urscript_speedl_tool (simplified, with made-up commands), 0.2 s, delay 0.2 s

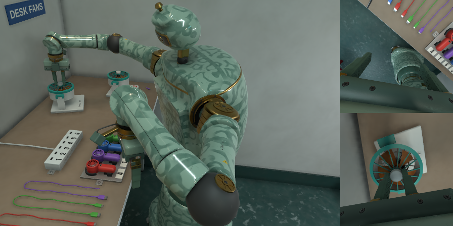R -525 572 1196, -1 100 0, 98 1 17, 27. L -77 502 528, 0 100 0, -35 0 94, 110. Base. Camera 707, 3 51 86, 100 -7 0

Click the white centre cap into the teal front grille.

right: speedl(in_tool([0.000, 0.000, -0.017, 0.00, 0.00, 0.00]), a=5)
right: rq_move(212)
left: speedl(in_tool([0.000, 0.000, 0.000, 0.00, 0.00, 0.00]), a=5)
left: rq_move(0)
set_base([0.000, 0.000, 0.00])
